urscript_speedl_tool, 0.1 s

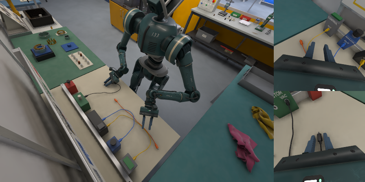R -187 839 711, -74 60 -31, -38 0 92, 28. L 134 721 282, -11 58 -81, -99 1 14, 31. Base. Camera 855, 8 79 61, 99 -10 0

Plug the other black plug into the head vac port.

speedl(in_tool([-0.011, -0.006, 0.017, 0.00, 0.00, 0.00]), a=5) # right
rq_move(191) # right
speedl(in_tool([0.000, 0.000, 0.000, 0.00, 0.00, 0.00]), a=5) # left
rq_move(184) # left
set_base([0.000, 0.000, 0.00])
